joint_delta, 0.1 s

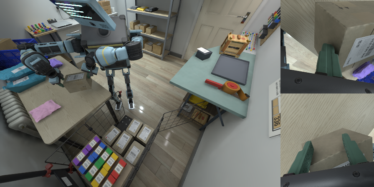R joints 143 78 -110 126 106 -106 131, 328 -388 937, -32 -10 -94, -94 -11 33, 54. L joints 134 -3 -98 109 -81 47 -72, 290 -190 942, -14 -48 -86, -1 -87 49, 0. Torso joints 374. Base. Camera 983 170 1490, -63 7 -77, 13 99 -2

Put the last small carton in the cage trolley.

R499496500504505502502499 L500500501497492491502501 B502500507
